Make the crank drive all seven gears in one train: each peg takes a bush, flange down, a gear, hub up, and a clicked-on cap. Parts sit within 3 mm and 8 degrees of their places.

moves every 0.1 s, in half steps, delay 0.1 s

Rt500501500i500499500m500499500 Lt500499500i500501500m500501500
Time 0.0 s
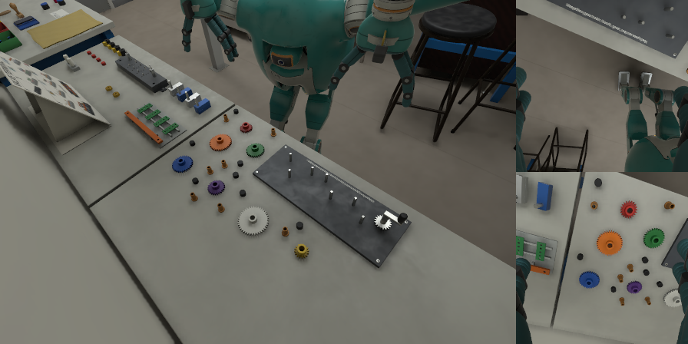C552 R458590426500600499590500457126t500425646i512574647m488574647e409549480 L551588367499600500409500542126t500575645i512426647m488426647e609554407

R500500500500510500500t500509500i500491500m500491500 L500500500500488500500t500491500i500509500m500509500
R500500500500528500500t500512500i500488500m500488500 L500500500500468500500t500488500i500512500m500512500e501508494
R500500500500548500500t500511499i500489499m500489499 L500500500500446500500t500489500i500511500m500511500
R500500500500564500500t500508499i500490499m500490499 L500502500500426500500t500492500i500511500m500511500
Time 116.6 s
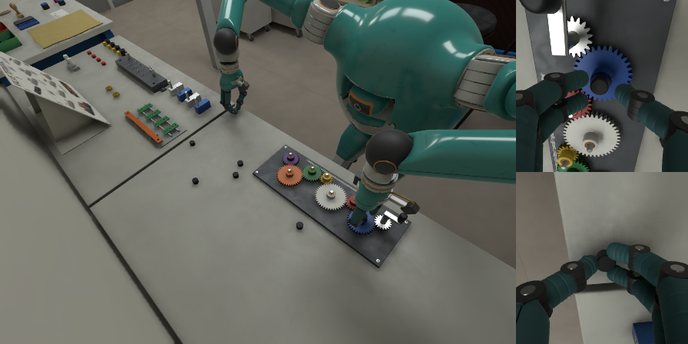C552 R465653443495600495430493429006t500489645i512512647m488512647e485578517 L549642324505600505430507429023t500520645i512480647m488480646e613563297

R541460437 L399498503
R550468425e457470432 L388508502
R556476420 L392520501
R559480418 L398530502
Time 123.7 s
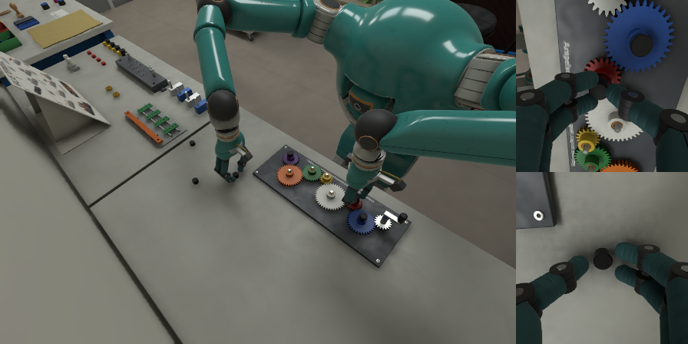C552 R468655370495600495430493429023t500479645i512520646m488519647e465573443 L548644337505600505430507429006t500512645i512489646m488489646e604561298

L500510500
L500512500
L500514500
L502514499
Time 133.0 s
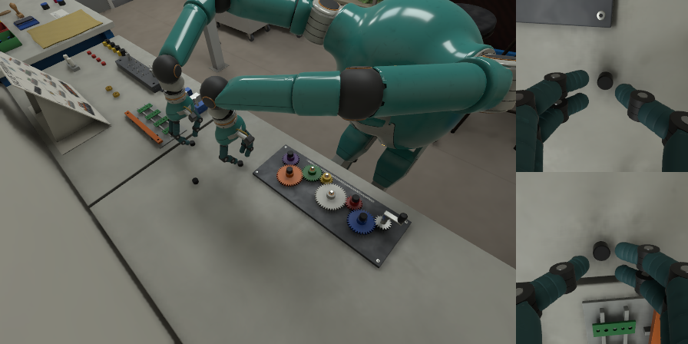C552 R429651408495600495430493429023t500480645i512520647m488519646e464575475 L472647379506600505430508429023t500521645i512480647m488480646e538578350

hold
hold
hold
L499512498
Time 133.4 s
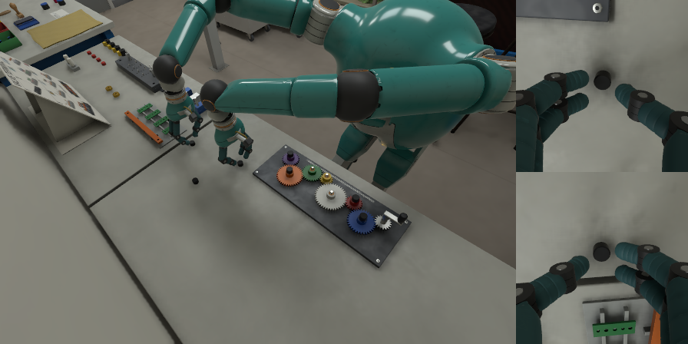C552 R429651407495600495430493429023t500480645i512520647m488519646e464575475 L471649379505600505430507429023t500521645i512480647m488480646e537580351

L499526498
L500524500
L501514502
L501508502
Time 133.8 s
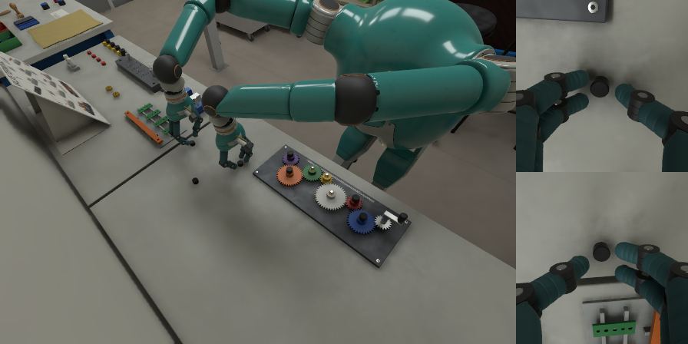C552 R429651407495600495430493429023t500480645i512520647m488519646e464575475 L471653379505600505430507429023t500521645i512480647m488480646e537582351

hold
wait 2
Lt500496500i500505500m500504500
hold
Li500505500m500504500
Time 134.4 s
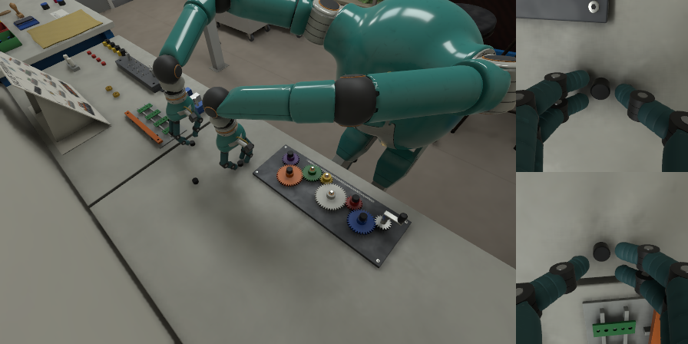C552 R429651407495600495430493429023t500480645i512520647m488519646e464575475 L471654379505600505430507429021t500520645i512481647m488481646e537582351

Lt500496500i500505500m500504500
Li500505500m500504500
Lt500496501i500505500m500504501
Lt500501500i500500499m500504500
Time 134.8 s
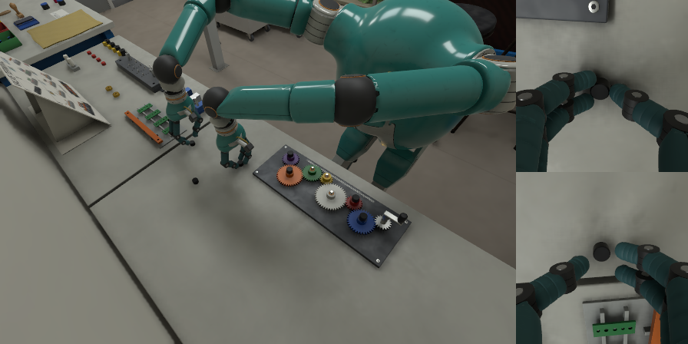C552 R429651407495600495430493429023t500480645i512520647m488519646e464575475 L471654379505600505430507429011t500515645i512487647m488486646e537582351

Lt500497499i500504499m500502499
Lt500489495i500510496m500507496
Lt500484493i500512495m500510495
L500490500
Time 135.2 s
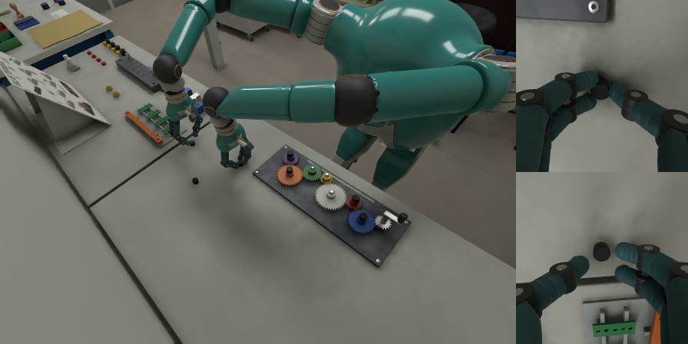C552 R429651407495600495430493429023t500480645i512520647m488519646e464575475 L471654379505600505430507429008t500514645i512490646m488488646e537582351

L502474499i500511496
L518458488
L547448472
L569450458
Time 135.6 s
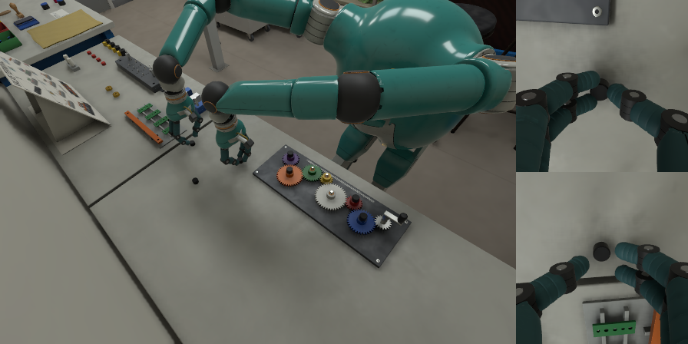C552 R429651408495600495430493429023t500480645i512520647m488519646e464575475 L473649378505600505430507429007t500513645i512490646m488488646e538578349

L584462451t500485493i500511495m500511496e562432418
L592472445t500483492i500513494m500512495e567442418
L593480444t500481491i500514493m500514494
L593486444i500515493m500515494
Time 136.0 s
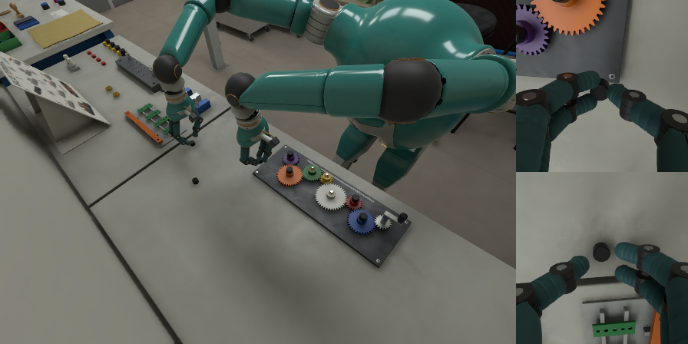C552 R429651407495600495430493429023t500480645i512520647m488519646e464574475 L490640368504600505430507429007t500513645i512490646m488488646e551564331

L595492445
L596494444
L595498445
L592504445
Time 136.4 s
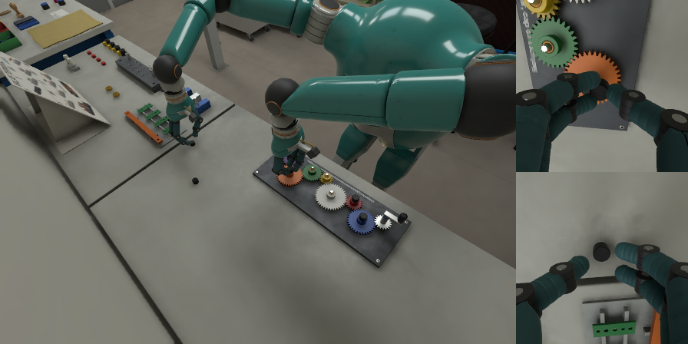C552 R429651407495600495430493429023t500480645i512520647m488519646e464574475 L511638356504600505430507429006t500513645i512491646m488488646e569558315

L590510446e585494456
L575514456
L550516472
L526514484
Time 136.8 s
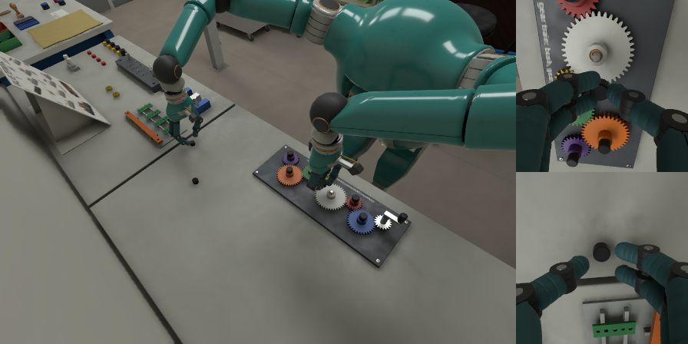C552 R429651407495600495430493429023t500480645i512520647m488519646e464575475 L532640344504600505430507429006t500513645i512491646m488488646e589558304

L511508494
hold
hold
R500514500 L500504500
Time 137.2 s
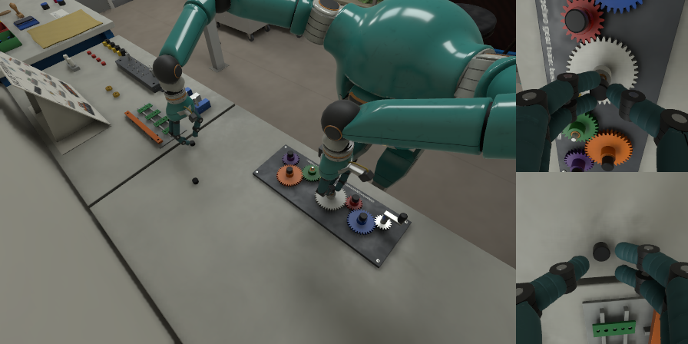C552 R429651407495600495430493429023t500480645i512520647m488519646e464575475 L534642343505600505430507429006t500513645i512491646m488488646e590558303

R500528500 L500510500
R500526500 L500512500
R500514500 L500512500
R501506502 L500512500
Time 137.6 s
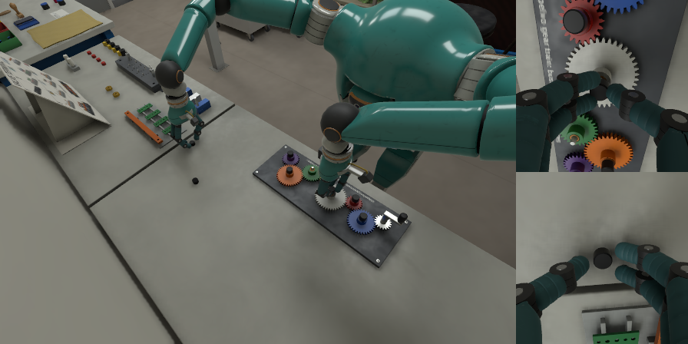C552 R429655407495600495430493429023t500480645i512520647m488519646e463576474 L534643343505600505430507429006t500513645i512491646m488488646e589559303

L500512500
L500512500
L500512500
L500514500
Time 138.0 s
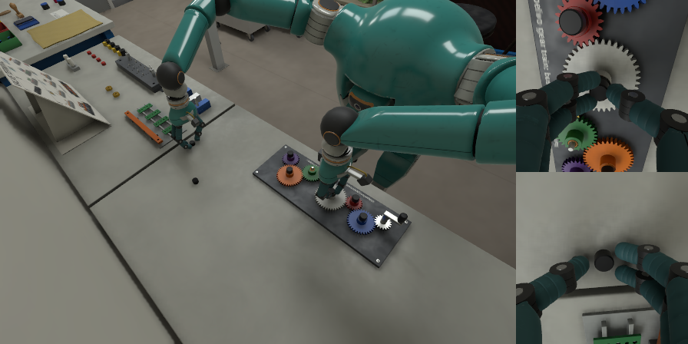C552 R430655408495600495430493429023t500480645i512520647m488519646e463576474 L534645343505600505430507429006t500512644i512491646m488488646e589560303

L500516500
hold
hold
L500506500
L500498500
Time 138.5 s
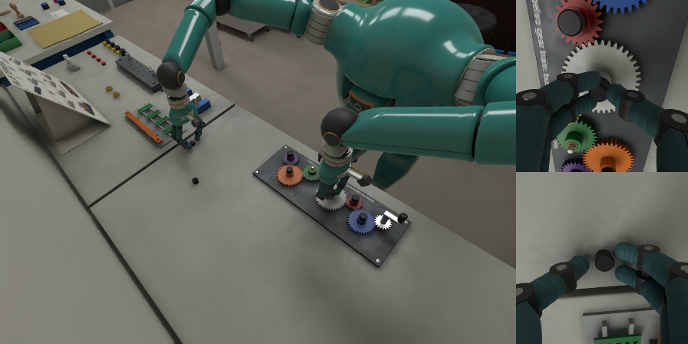C552 R430656408495600495430493429023t500480645i512520647m488519646e463576474 L534646343505600505430507429005t500512644i512491646m488488646e589560303

L498496501
L498494501i500514494m500516492
L498494501
L498494501
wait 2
Rt500504500i500495500m500495500 Lt500490496i500507497m500508497
Lt500500499i500501500m500501500
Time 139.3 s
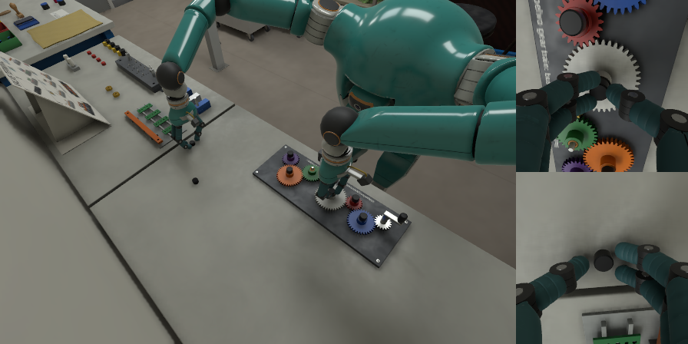C552 R429655408495600495430493429023t500480645i512520647m488519646e463576474 L534645343505600505430507429006t500512644i512490646m488488646e589560303

Ri500495500 Lt500501500i500499500m500499500
Rt500504501i500495500m500495500 Lt500502500i500498500m500498500
Ri500495500m500495500 Lt500503500i500497499m500497499
Rt500504500i500495500m500495500 Lt500508500i500490499m500492499
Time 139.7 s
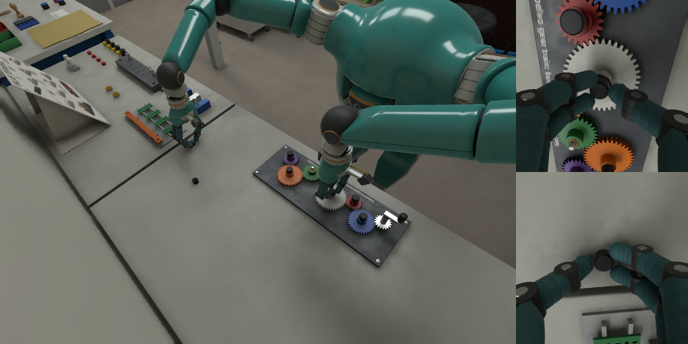C552 R429655408495600495430493429012t500485646i512513647m488513647e463576474 L534645343505600505430507429012t500515645i512487647m488486647e589560303

Rt500504498i500497499m500498499 Lt500511500i500485499m500489500
Rt500512494i500492496m500492496
Rt500519491i500486494m500487494 Li500494500
Rt500520490i500484493m500485493 Li500499500
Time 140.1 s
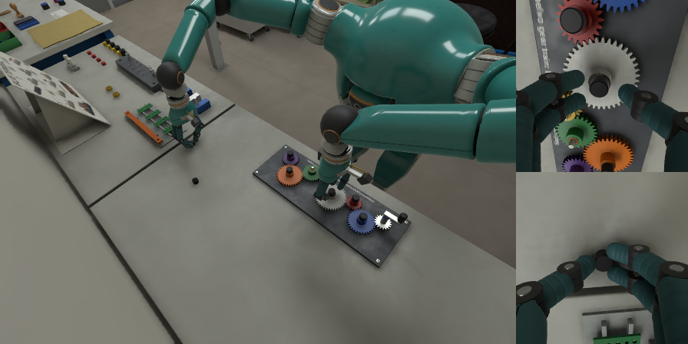C552 R429655408495600495430493429009t500486645i512512647m488512646e463576474 L534644343505600505430507429032t500525645i512475646m488476646e589560303

R500492500i500484493 L502492499
R502478499m500485493 L502476499
R519462492 L506454495498500501500
R546452480e508472504 L519432485e544470503
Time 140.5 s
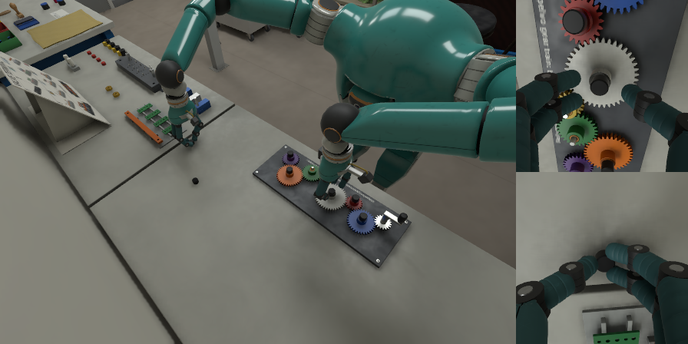C552 R430652407495600495430493429006t500488644i512511646m488511646e464575475 L534641343505600505430507429035t500526645i512473646m488475646e592558303

R570452468e509470498 L535424471497500503500
R586462463e507474489 L552432457497500503500
R593474459 L565450447497500503500e597518477
R595480458 L572464440497500503500
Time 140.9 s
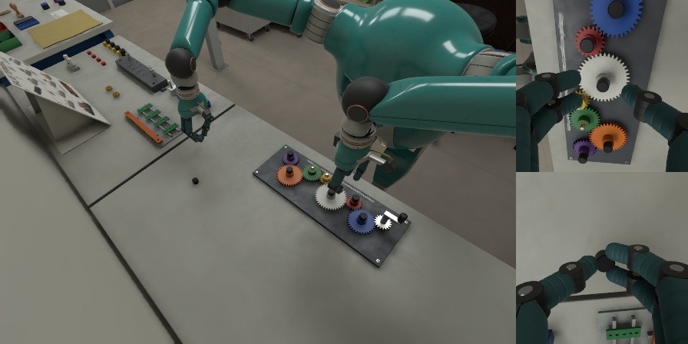C552 R443644401495600495430493429006t500488644i512511646m488511646e465570474 L541627337503600503430504429035t500526645i512473646m488475646e604554302

R598484458 L574478436
R598486458 L571488439497500503500e596542491
R596490459 L562498449
R596492457 L545506463497500500500
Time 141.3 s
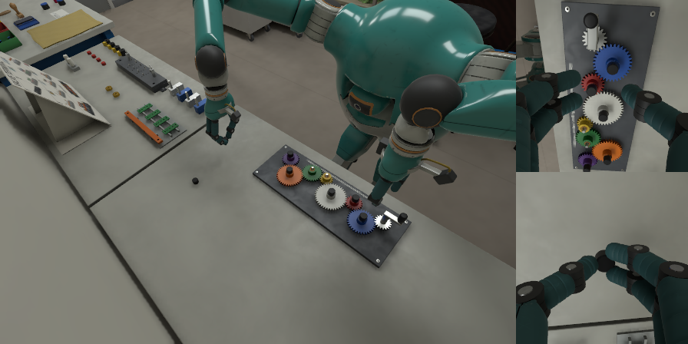C552 R465640392494600495430493429006t500488644i512511646m488511646e466566467 L557622324500600501430501429035t500526645i512473646m488475646e627562298

R595494458e510476440 L523508481
R598496458e515474433 L509504492
R596498459e517480429
R598500458e520484424
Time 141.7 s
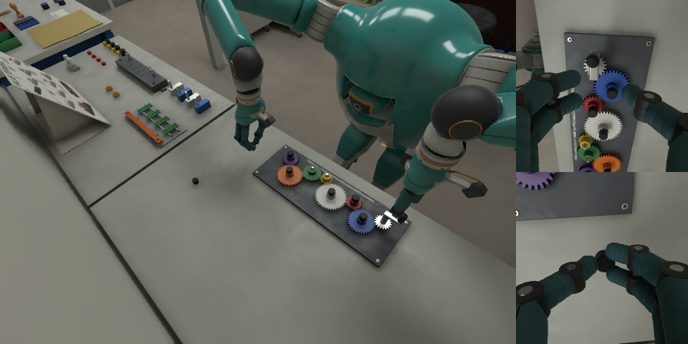C552 R489639381495600495430493429006t500488644i512511646m488511646e469560450 L564623318500600500430500429035t500526645i512473646m488475646e635566299

R596500457e526486419
R596504457e531490418
R595506458e538490417
R590510462
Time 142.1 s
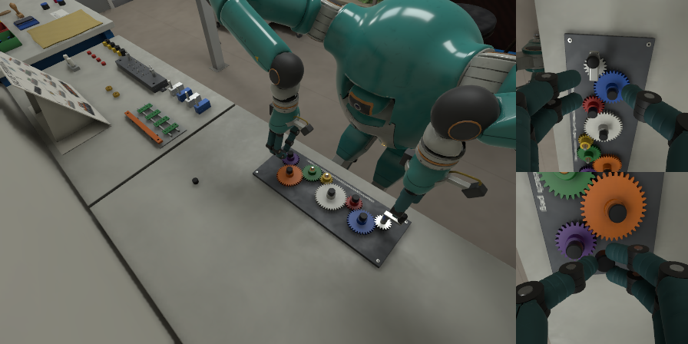C552 R508639373495600495430493429006t500488644i512511646m488511646e474558436 L564623318500600500430500429035t500526645i512473646m488475646e635566299

R575514469
R549516478
R524512488
hold
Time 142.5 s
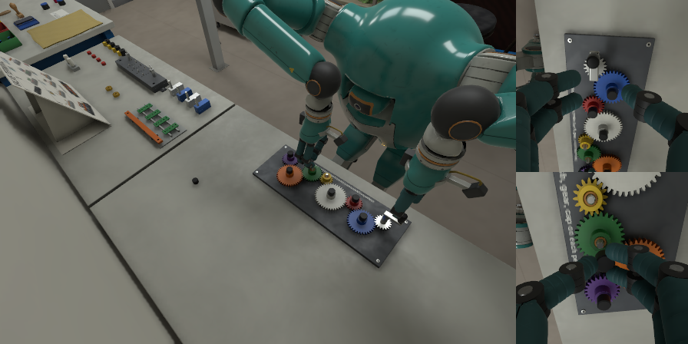C552 R524642366495600495430493429006t500488644i512511646m488511646e482558421 L564623318500600500430500429035t500526645i512473646m488475646e635566299

hold
hold
R500500500
R500502500
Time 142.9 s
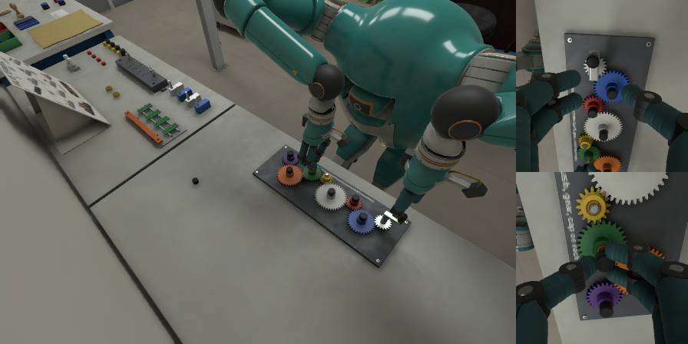C552 R525642365495600495430493429006t500488644i512511646m488511646e482558421 L564623319500600500430500429035t500526645i512473646m488475646e635566299

R500506500
R500512500
R500512500t500518491i500483492
R500512500
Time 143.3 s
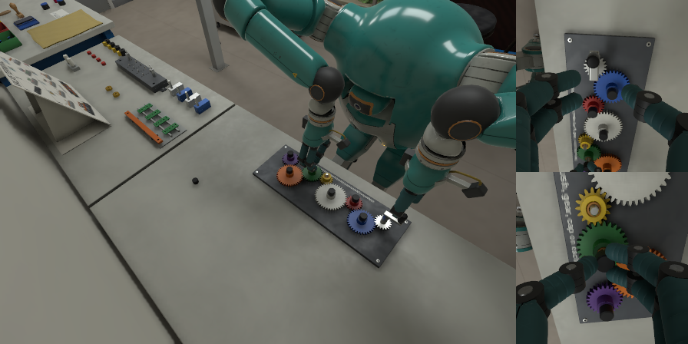C552 R525644365495600495430493429006t500488644i512511646m488511646e481559420 L564623318500600500430500429035t500526645i512473646m488475646e635566299

R500512500
R500512500
R500510500
R500510500
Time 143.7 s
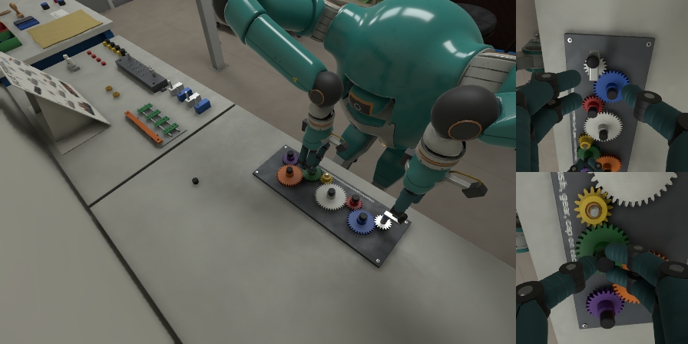C552 R525646365495600495430493429006t500488644i512511646m488511646e481560420 L564623319500600500430500429035t500526645i512473646m488475646e635566299

R500514500
R500514500
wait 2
R500506500
R500498500
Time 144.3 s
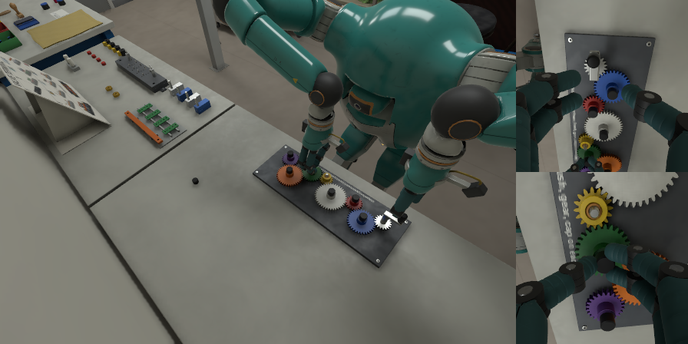C552 R525647365495600494430493429006t500488644i512511646m488511645e481561420 L564623319500600500430500429035t500526645i512473646m488475646e635566299

R500494500 L499500498
R500492500e506490501
hold
hold
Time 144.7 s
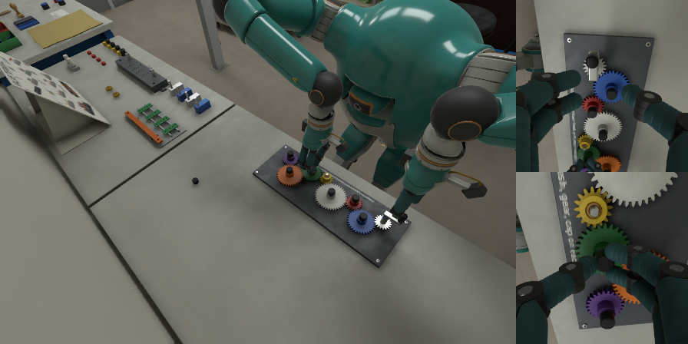C552 R525646365495600495430493429006t500488645i512511646m488511646e481560420 L564623318500600500430500429035t500526645i512473646m488475646e635566298

hold
Rt500509496i500492496m500492497
Rt500501500i500499500m500499500
Rt500499500i500501500m500501500
Rt500498500i500502500m500503500
Rt500497499i500503499m500503499
